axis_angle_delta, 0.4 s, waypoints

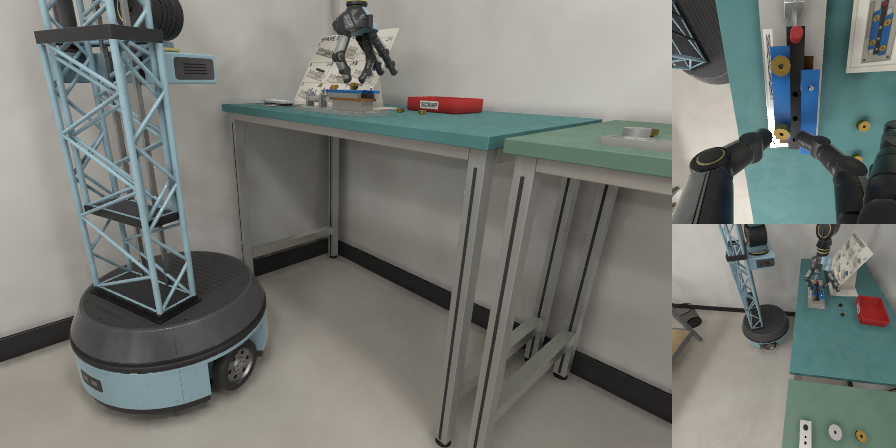R 352 -496 963, 0 0 -100, 91 -42 0, 30, tips 0 -28 176, 30 125 157, 0 25 178, -30 124 157. Base. Camera -734 -1065 951, 81 47 -35, 50 -86 1

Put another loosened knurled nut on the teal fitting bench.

position: -0.1 0.1 -0.8; rotation: 0.00 0.00 -1.00 28.0; gripper: 3.0; thumb: 0.0 0.0 0.0; index: 0.0 0.0 0.0; middle: 0.0 0.0 0.0; ring: 0.0 0.0 0.0
base: 0.0 0.0 0.0
